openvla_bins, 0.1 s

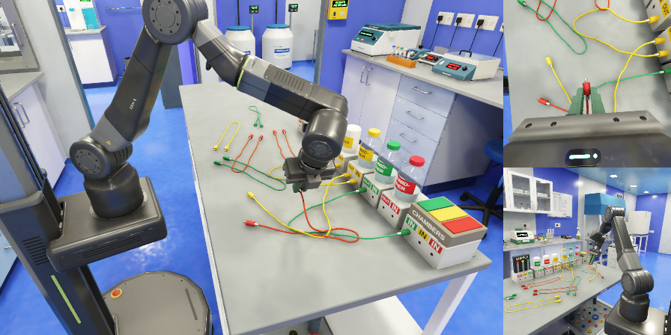R 127 51 760, -7 51 86, 99 -10 14, 13. Base. Camera 547, -2 -85 -53

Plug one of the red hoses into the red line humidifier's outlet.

141 128 127 129 153 145 0 128 128 128
